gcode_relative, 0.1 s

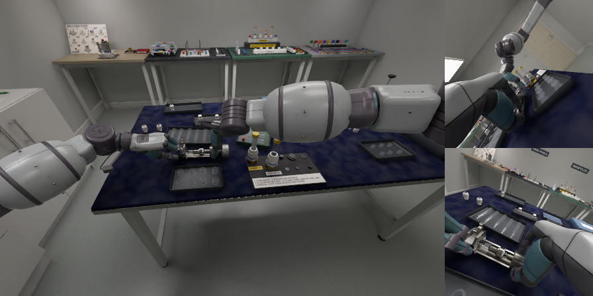R 790 19 39, 0 20 -98, 100 3 1, 24, tips 21 28 153, 22 87 155, 9 56 78. L 752 158 40, 27 -57 -78, 3 81 -58, 2, tips 20 -44 152, 25 -76 156, 9 -56 79. Base. Head -1 40. Camera 258 -2 495, 76 -2 -65, -2 -100 0

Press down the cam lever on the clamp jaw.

T1 G91 G1 X0.0 Y0.0 Z0.0 A0.0 B0.0 C0.0 S8.9
T2 G91 G1 X0.0 Y0.0 Z0.0 A0.0 B0.0 C0.0 S2.5
T2 M100 (thumb) 0.0 1.5 0.5
T2 M100 (index) -0.1 -2.0 0.5
